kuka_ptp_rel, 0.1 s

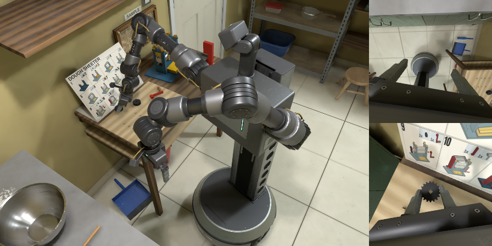R joints -5 112 -44 119 -22 -26 -34, 342 -654 53, 38 -32 -87, -63 -78 1, 43. L joints 142 -9 -136 83 -38 57 -172, 528 6 328, 0 0 -100, 0 -100 0, 110. Torso joints 688. Base. Camera 810 558 1213, -42 -54 -73, -75 65 -5

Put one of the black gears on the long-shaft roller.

R: PTP_REL {A1 -0.08, A2 3.06, A3 -0.81, A4 -0.30, A5 -1.70, A6 5.35, A7 -0.83}
R: GRIP(33.6)
L: PTP_REL {A1 -0.03, A2 -0.16, A3 -0.02, A4 -0.19, A5 -0.02, A6 0.12, A7 0.00}
